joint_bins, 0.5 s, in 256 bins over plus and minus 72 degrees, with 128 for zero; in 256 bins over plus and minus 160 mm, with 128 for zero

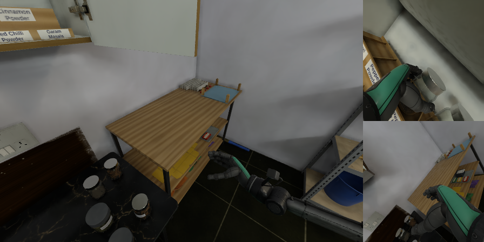R joints 15 66 -56 111 58 17 76, 425 -115 1018, 18 97 -16, 98 -18 1, 91, tips 15 -6 124, 21 99 125, 4 100 125, -12 100 122, -28 99 105. L joints 85 61 -6 53 3 -52 95, 464 823 1558, 93 36 -9, 36 -93 -3, 80, tips 15 1 124, 21 -94 126, 4 -94 126, -13 -94 122, -28 -91 109. Torso joints 393. Base. Head 0 36. Camera 94 0 1468, 81 0 -59, 0 -100 0

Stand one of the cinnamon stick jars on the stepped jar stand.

128 128 128 128 128 128 128 241 128 128 128 128 128 128 128 128 128 128 128 128 128 128 128 97 141 147 157 141 112 133 244 128 132 128 128 124 128 128 123 128 128 123 128 128 121 125 128 128 128 128 128 128
